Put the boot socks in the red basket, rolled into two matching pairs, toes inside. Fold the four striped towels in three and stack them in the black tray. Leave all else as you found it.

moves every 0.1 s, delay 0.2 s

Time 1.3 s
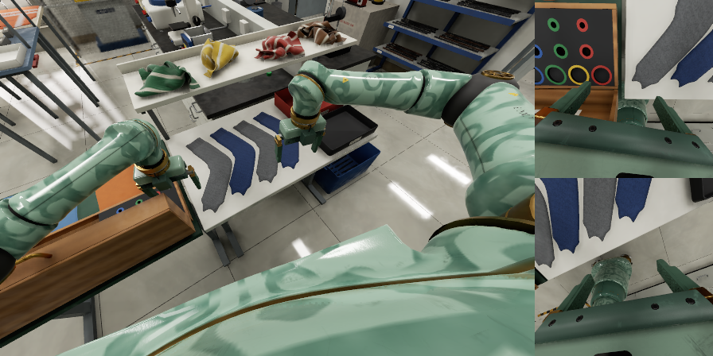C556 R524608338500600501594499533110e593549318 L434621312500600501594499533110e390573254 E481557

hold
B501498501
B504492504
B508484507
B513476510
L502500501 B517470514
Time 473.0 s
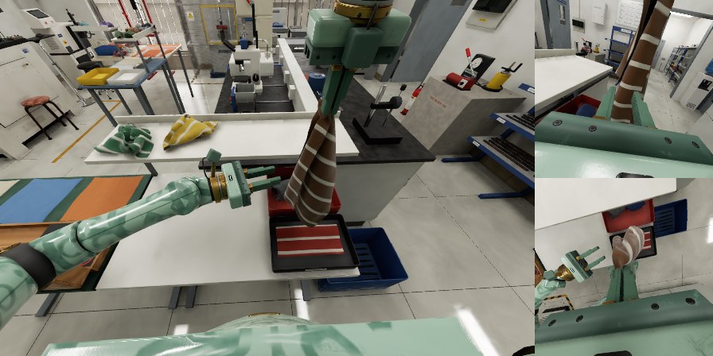C547 R529541322499599511600500505003e590486278 L507585325594504533533500406029e394586268 E497548

R500500500500491499500
R500500499500491499500
R500499499500490499500
R501499499500490499500
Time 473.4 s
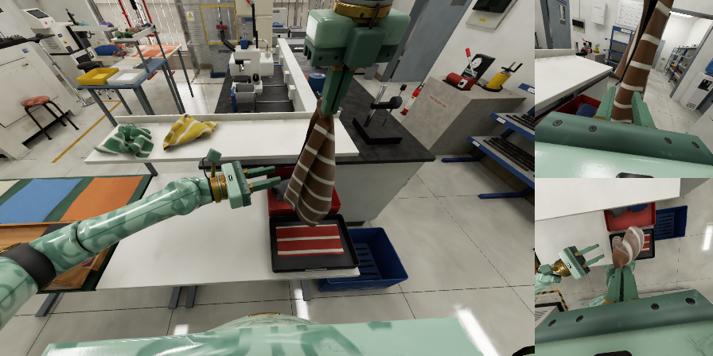C547 R529541322500599510599499517003e591488280 L507585325594504533533500406029e394586268 E497548

R501500500500490499500
R500500500500490499500
R500499499500490499500
R500499499500490499500
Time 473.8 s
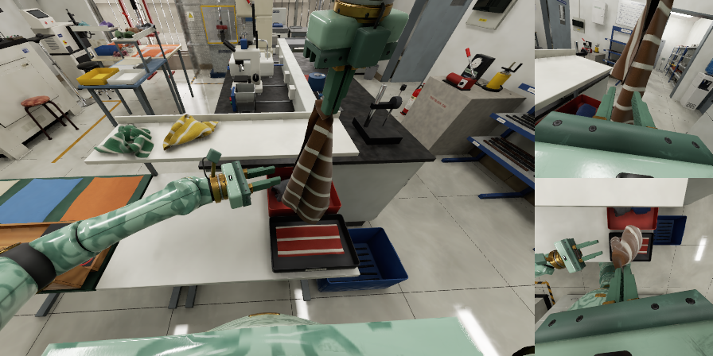C547 R529541322500599510596497529003e592489281 L507585325594504533533500406029e394586268 E497548

R500500499500490499500
R500500500500491499500
R500500500500491499500
R499499499500490499500
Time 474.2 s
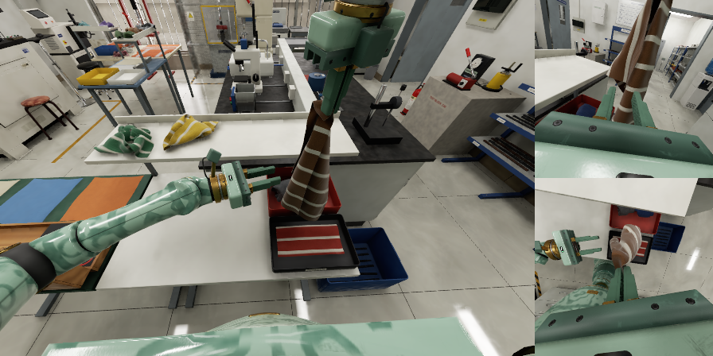C547 R529541322500599510590496543003e592491282 L507585325594504533533500406029e394586268 E497548

R499499499500490499500
R500500499500491500500
R501500500501494500500
R501499500501496500500
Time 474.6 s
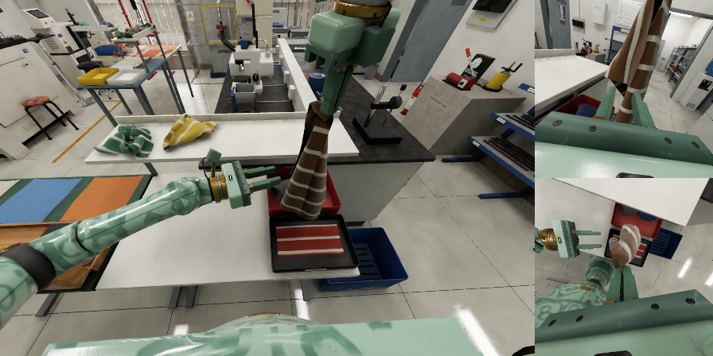C547 R529541322500599510582495556003e593492283 L507585325594504533533500406029e394586268 E497548

R500499499
hold
hold
hold
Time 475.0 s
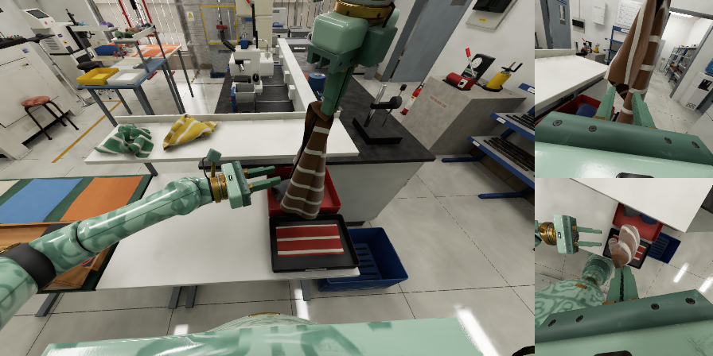C547 R529541322499599511579494561003e593493283 L507585325594504533533500406029e394586268 E497548

hold
hold
hold
hold
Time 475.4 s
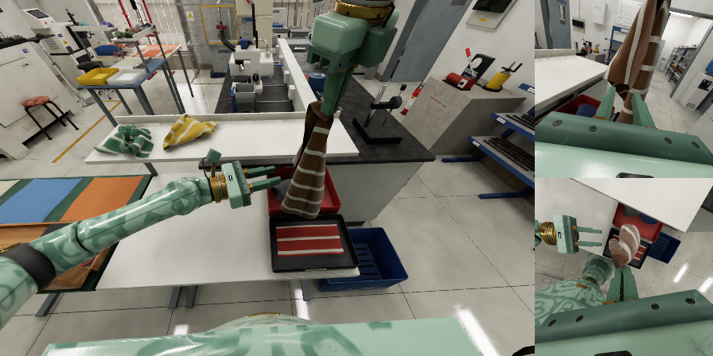C547 R529541322499599511579494560003e593493283 L507585325594504533533500406029e394586268 E497548

hold
hold
hold
hold
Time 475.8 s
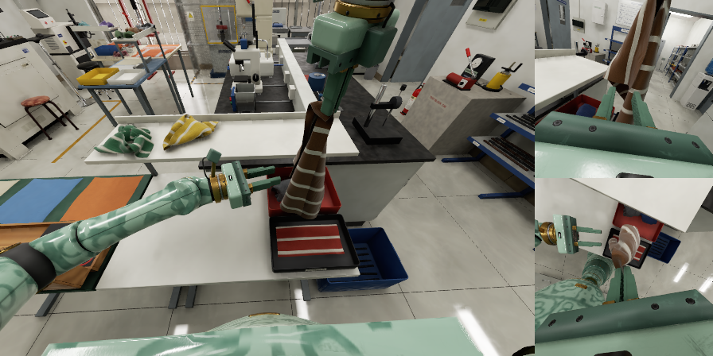C547 R529541322499599511579494560003e593493283 L507585325594504533533500406029e394586268 E497548

hold
hold
hold
hold
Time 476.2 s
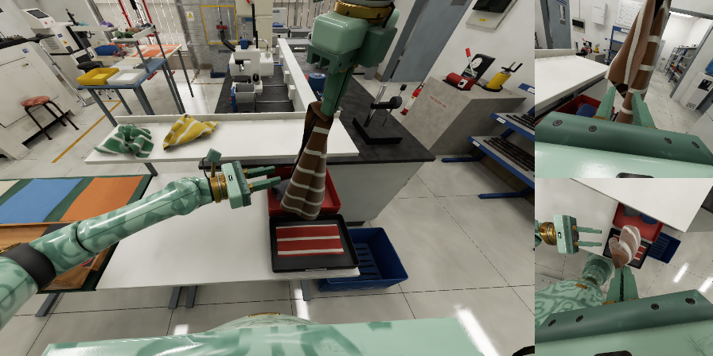C547 R529541322499599511579494560003e593493283 L507585325594504533533500406029e394586268 E497548

hold
hold
hold
hold
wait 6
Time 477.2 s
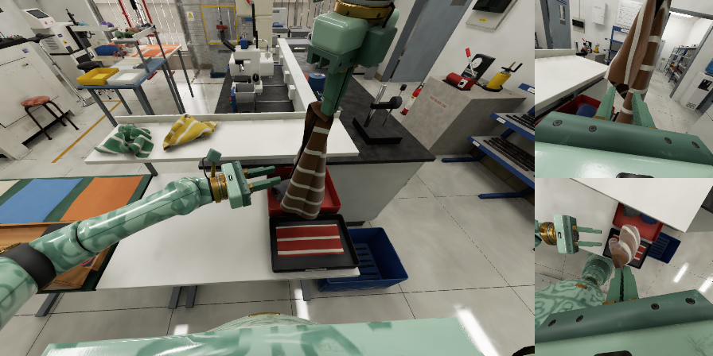C547 R529541322499599511579494560003e593493283 L507585325594504533533500406029e394586268 E497548

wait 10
L502500500502500501500
L504499500505500501497
L508499499508501503500
L512499499511501504497
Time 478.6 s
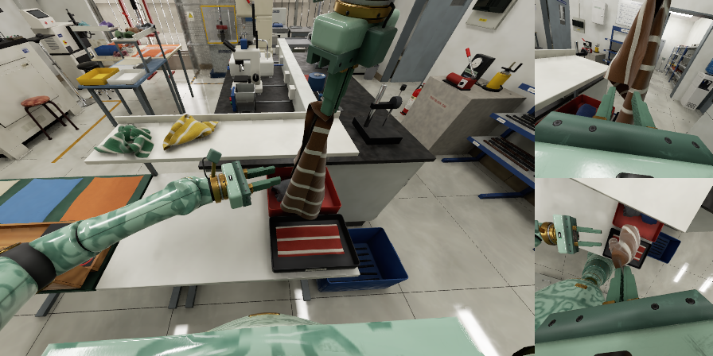C547 R529541322499599511579494560003e593493283 L508585325594504533533501406029e394586269 E497548

L513499500511500504500
L513499501509500503500
L511499501505500502500
L510500502502500501500
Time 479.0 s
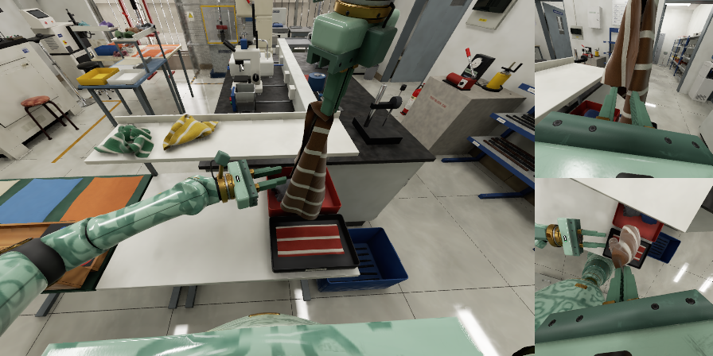C547 R529541322499599511579494560003e593493283 L513585325594504533532517407023e398587272 E497548

L509500502
L508500503500500500497
L507500502
L507500502500500500494
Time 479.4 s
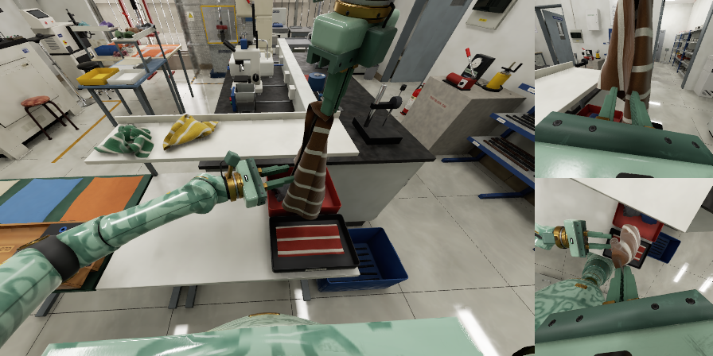C547 R529541322499599511579494560003e593493283 L517585326594504533531521407023e401589273 E497548

L505500502
L504500502
hold
hold
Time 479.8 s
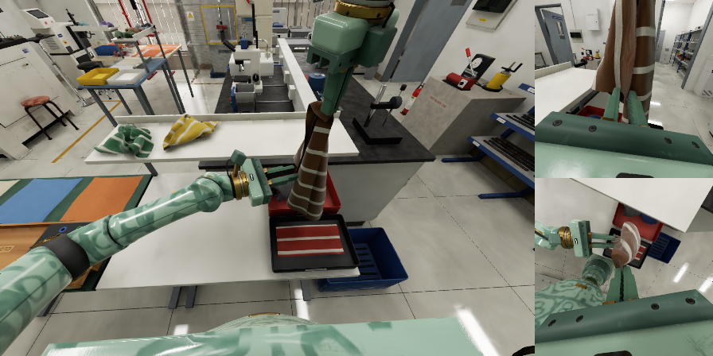C547 R529541322499599511579494560003e593493283 L519585327594504533531520407015e404590274 E497548

hold
L500500499500500500497
hold
L501499500
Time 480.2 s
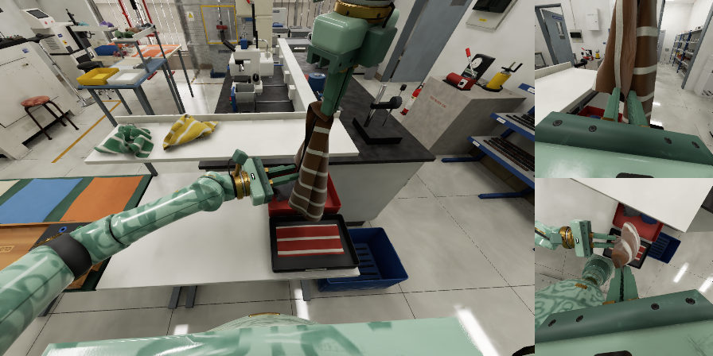C547 R529541322499599511579494560003e593493283 L520585327594504533531520407015e405590274 E497548

hold
hold
hold
hold
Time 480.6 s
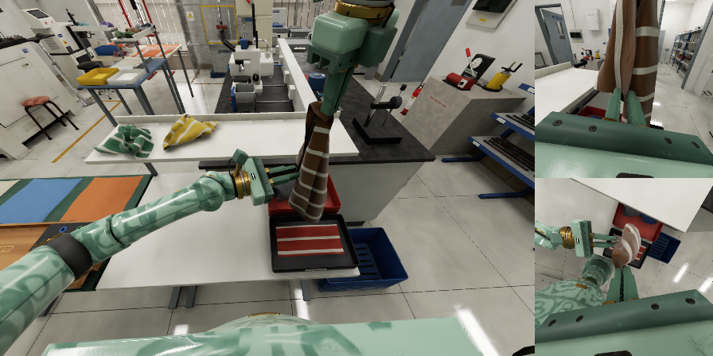C547 R529541322499599511579494560003e593493283 L520585327594504533531520407012e405590274 E497548

hold
hold
hold
hold
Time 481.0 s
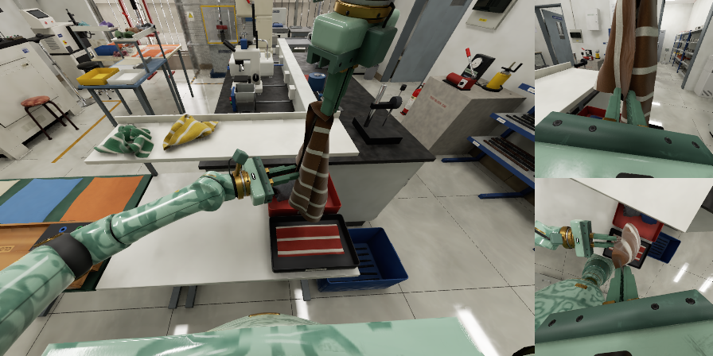C547 R529541322499599511579494560003e593493283 L520585327594504533531520407012e405590274 E497548

hold
hold
hold
hold
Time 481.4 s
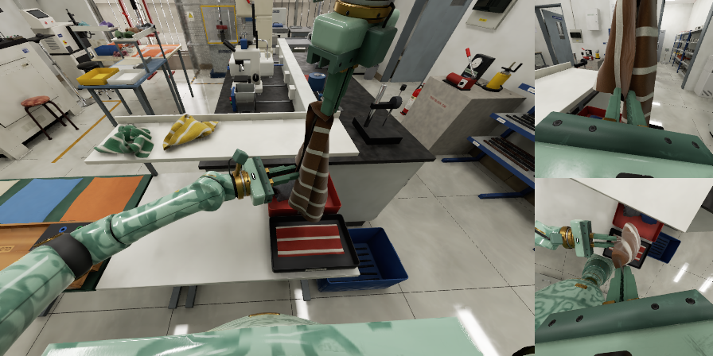C547 R529541322499599511579494560003e593493283 L520585327594504533531520407012e405590274 E497548

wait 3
L500500501500500500503
L499500504500500500504
L499500505
L499499506
L500499505
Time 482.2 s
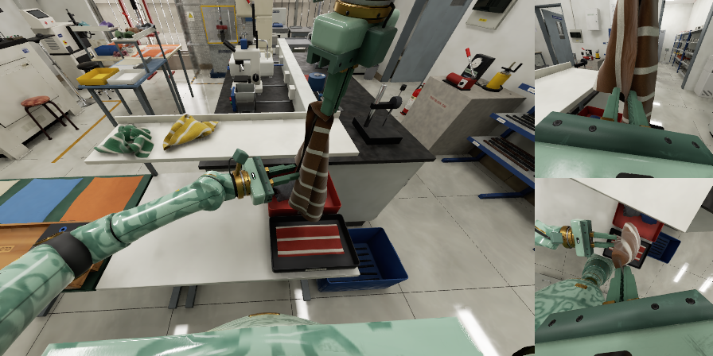C547 R529541322499599511579494560003e593493283 L520585329594504533531520407016e404588276 E497548

L500499504
L500499502
L500499501
hold
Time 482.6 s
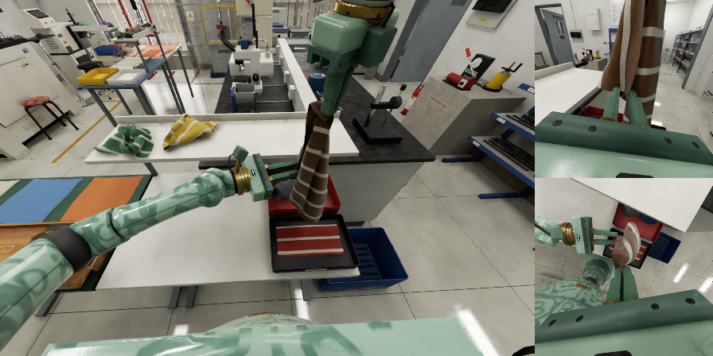C547 R529541322499599511579494560003e593493283 L520585330594504533531520407016e405587277 E497548

hold
hold
hold
hold
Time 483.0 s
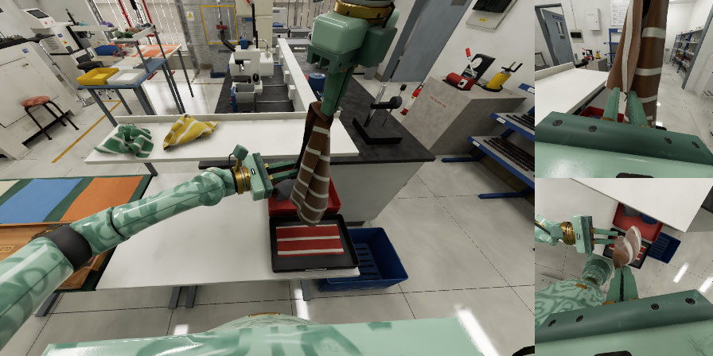C547 R529541322499599511579494560003e593493283 L520585331594504533531520407016e405587277 E497548

hold
hold
hold
hold
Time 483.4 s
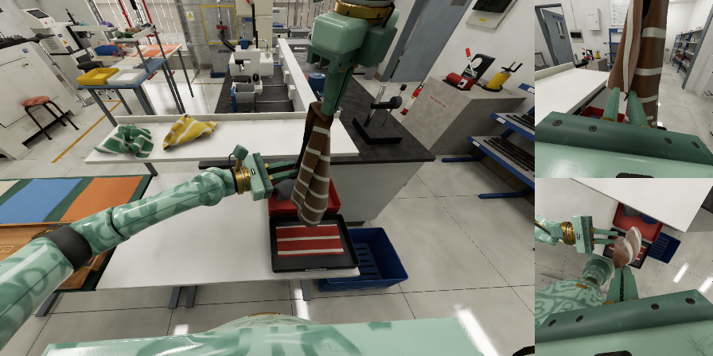C547 R529541322499599511579494560003e593493283 L520585331594504533531520407016e405587277 E497548

hold
hold
hold
hold
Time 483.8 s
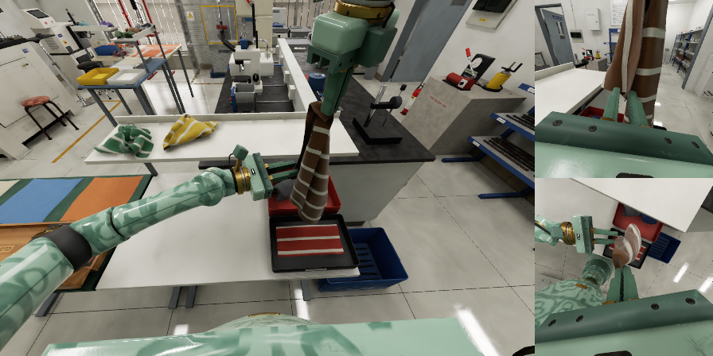C547 R529541322499599511579494560003e593493283 L520585331594504533531520407016e405587277 E497548

L500499502
L499499504
L499498505
L499498506
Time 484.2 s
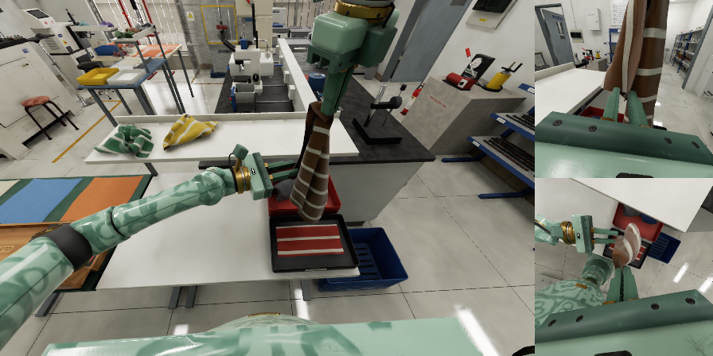C547 R529541322499599511579494560003e593493283 L520584331594504533531520407016e405587277 E497548

L499498506
L499499504
hold
L500500500
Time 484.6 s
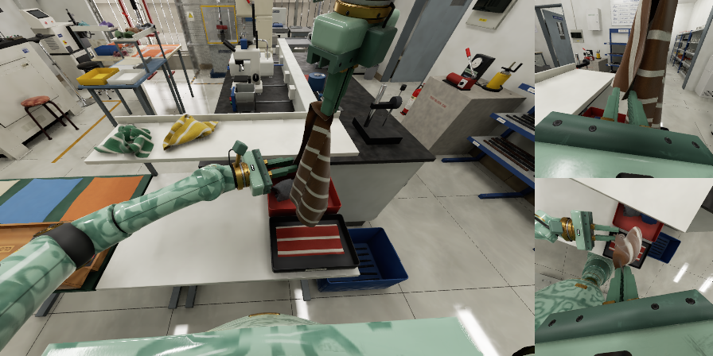C547 R529541322499599511579494560003e593493283 L519584334594504533531520407016e405586278 E497548

hold
hold
hold
hold
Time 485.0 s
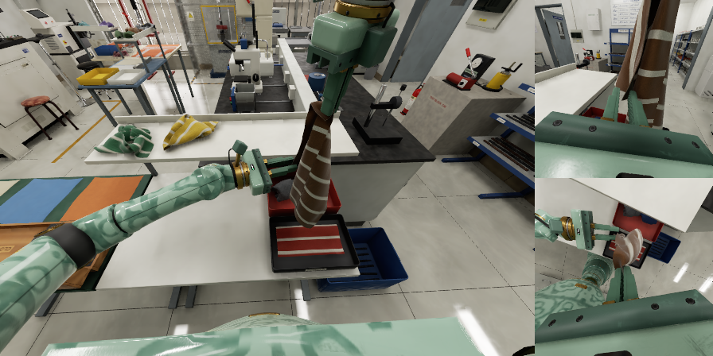C547 R529541322499599511579494560003e593493283 L519584334594504533531520407016e406587278 E497548

hold
hold
hold
hold
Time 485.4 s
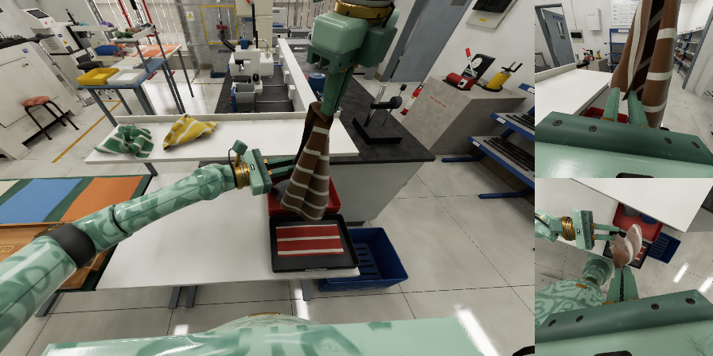C547 R529541322499599511579494560003e593493283 L519584334594504533531520407016e406587278 E497548

hold
hold
hold
hold
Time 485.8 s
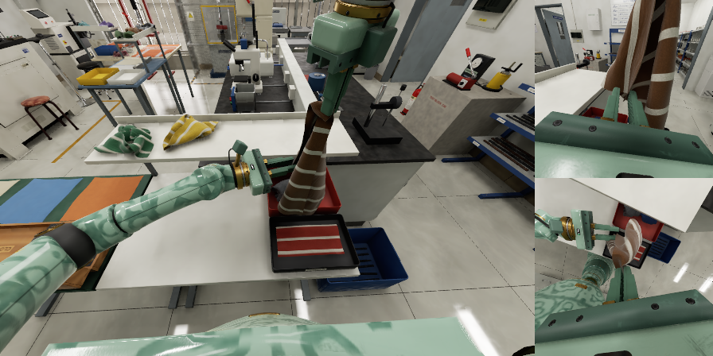C547 R529541322499599511579494560003e593493283 L519584334594504533531520407016e406587278 E497548

hold
hold
hold
hold
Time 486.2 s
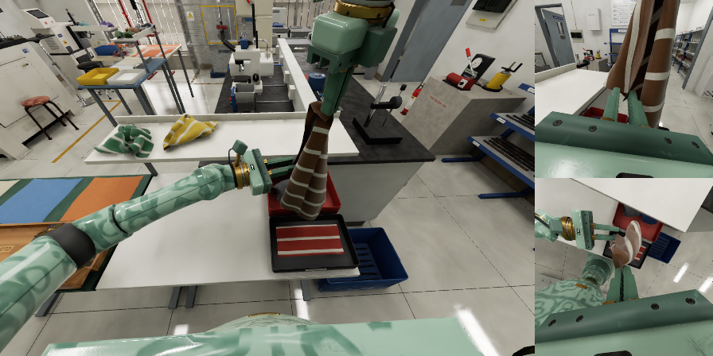C547 R529541322499599511579494560003e593493283 L519584334594504533531520407016e406587278 E497548

hold
hold
hold
hold
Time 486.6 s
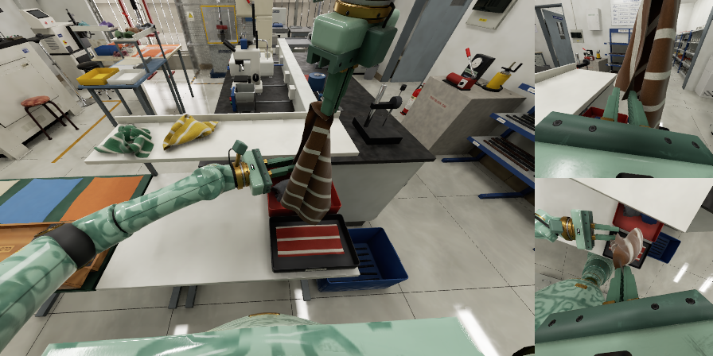C547 R529541322499599511579494560003e593493283 L519584334594504533531520407016e406587278 E497548

hold
hold
hold
hold
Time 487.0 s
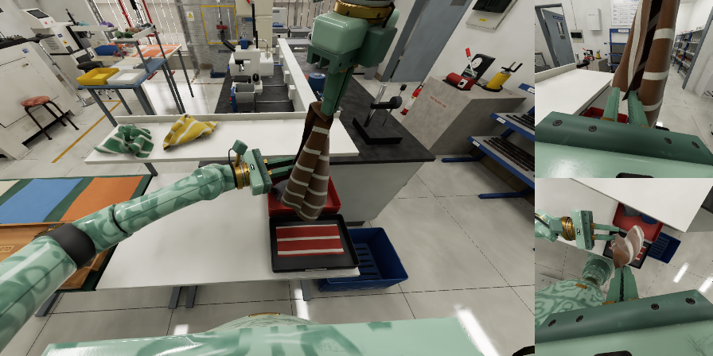C547 R529541322499599511579494560003e593493283 L519584334594504533531520407016e406587278 E497548

hold
hold
hold
hold
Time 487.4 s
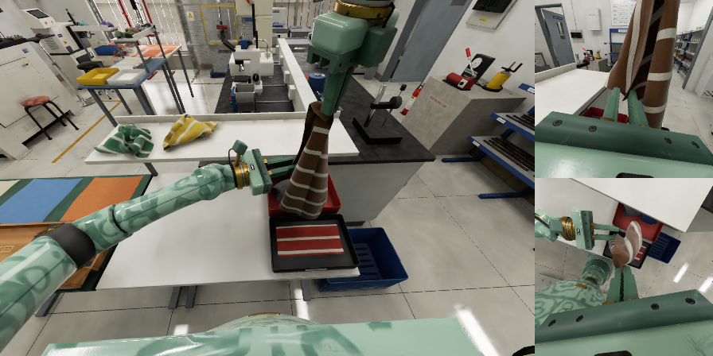C547 R529541322499599511579494560003e593493283 L519584334594504533531520407016e406587278 E497548

hold
hold
hold
hold
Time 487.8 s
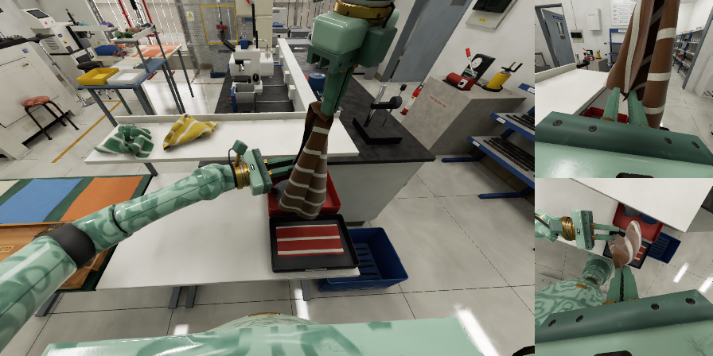C547 R529541322499599511579494560003e593493283 L519584334594504533531520407016e406587278 E497548

hold
hold
hold
hold
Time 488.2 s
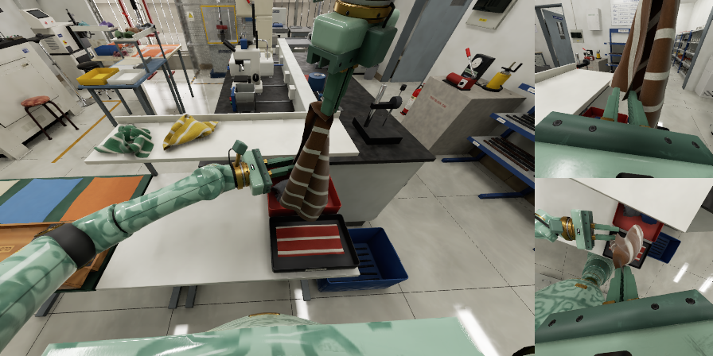C547 R529541322499599511579494560003e593493283 L519584334594504533531520407016e406587278 E497548

hold
hold
hold
hold
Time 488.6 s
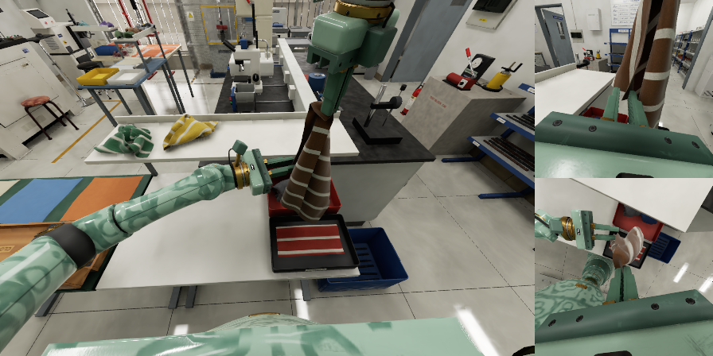C547 R529541322499599511579494560003e593493283 L519584334594504533531520407016e406587278 E497548

hold
hold
hold
hold
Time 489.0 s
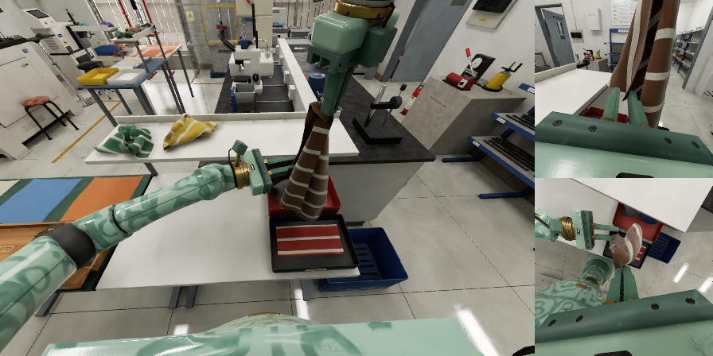C547 R529541322499599511579494560003e593493283 L519584334594504533531520407016e406587278 E497548

hold
hold
hold
hold
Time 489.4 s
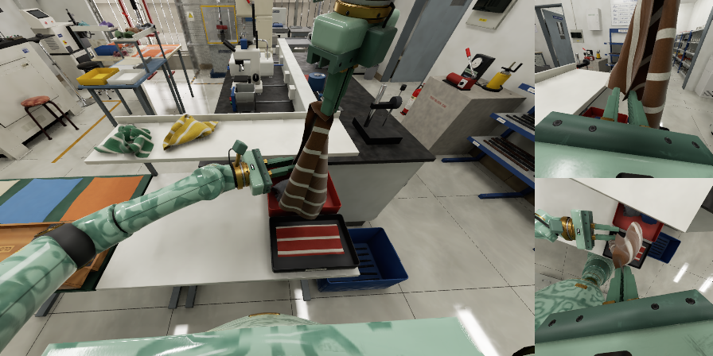C547 R529541322499599511579494560003e593493283 L519584334594504533531520407016e406587278 E497548

hold
hold
hold
hold
hold
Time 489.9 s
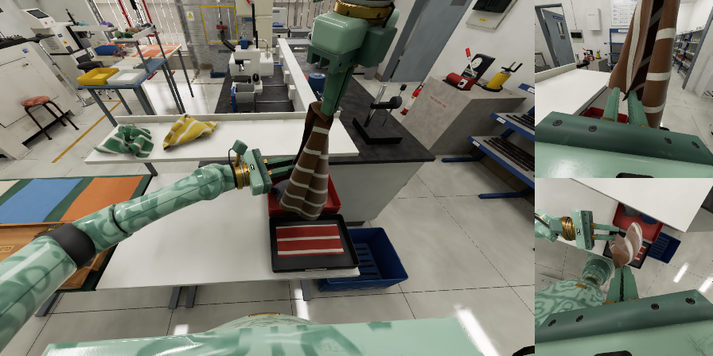C547 R529541322499599511579494560003e593493283 L519584334594504533531520407016e406587278 E497548

hold
hold
hold
hold
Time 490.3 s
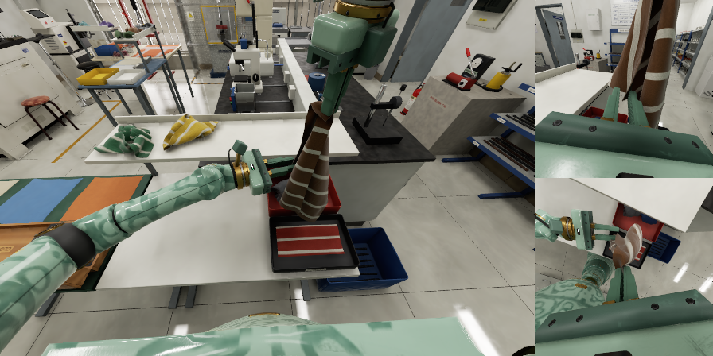C547 R529541322499599511579494560003e593493283 L519584334594504533531520407016e406587278 E497548

hold
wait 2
L501501498500500500503
L503502495
L506503494
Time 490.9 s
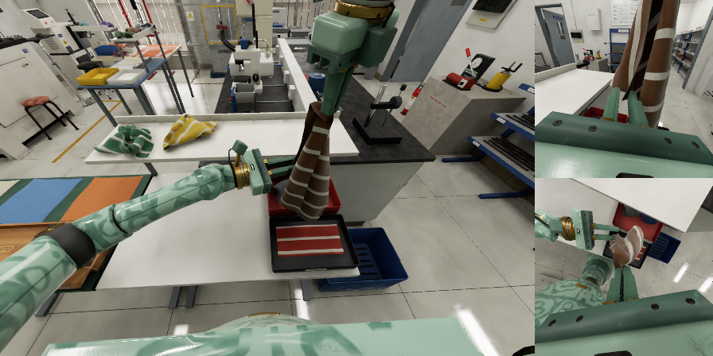C547 R529541322499599511579494560003e593493283 L519584334594504533531520407016e406587278 E497548

L507503495e503498503
L508503496e505501502
L508503498e507504500
L506502499
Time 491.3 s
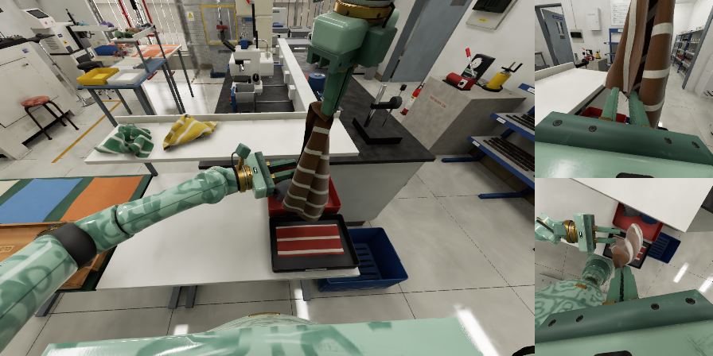C547 R529541322499599511579494560003e593493283 L521585332594504533531520407019e406586279 E497548

L504500499
L502500499
hold
L500500500500500500497
